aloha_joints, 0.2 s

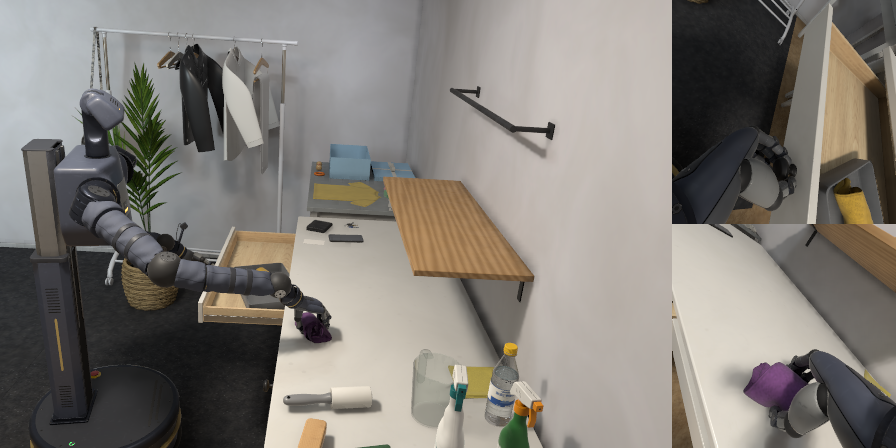R joints 65 47 -73 54 96 -39 -29, 700 -398 126, 9 5 -99, 91 41 10, 42, tips 16 23 123, 21 79 125, 5 82 125, -13 82 122, -26 81 111. L joints -33 14 -1 117 -11 -37 151, 401 264 29, 89 -36 -28, -7 -72 69, 17, tips 15 -31 123, 21 -62 124, 3 -64 124, -13 -62 122, -27 -63 110. Torso joints 651. Base. Camera 442 -1902 1042, 19 92 -35, 98 -18 6
[-0.582, 0.238, -0.019, 2.044, -0.197, -0.639, 2.632, 0.17, 0.015, -0.031, 0.123, 0.021, -0.062, 0.124, 0.003, -0.064, 0.124, -0.013, -0.062, 0.122, -0.027, -0.063, 0.110, 1.142, 0.820, -1.282, 0.947, 1.673, -0.686, -0.498, 0.44, 0.016, 0.023, 0.123, 0.021, 0.079, 0.125, 0.005, 0.082, 0.125, -0.013, 0.082, 0.122, -0.026, 0.081, 0.111, 0.651, 0.000, 0.000, 0.000]

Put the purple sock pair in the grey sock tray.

[-0.583, 0.247, -0.016, 2.041, -0.192, -0.639, 2.631, 0.01, 0.017, -0.063, 0.109, 0.021, -0.049, 0.120, 0.004, -0.049, 0.114, -0.013, -0.062, 0.122, -0.027, -0.063, 0.110, 1.143, 0.819, -1.283, 0.947, 1.671, -0.686, -0.496, 0.36, 0.016, 0.025, 0.123, 0.021, 0.075, 0.125, 0.004, 0.077, 0.124, -0.013, 0.077, 0.122, -0.027, 0.075, 0.110, 0.651, 0.000, 0.000, 0.000]
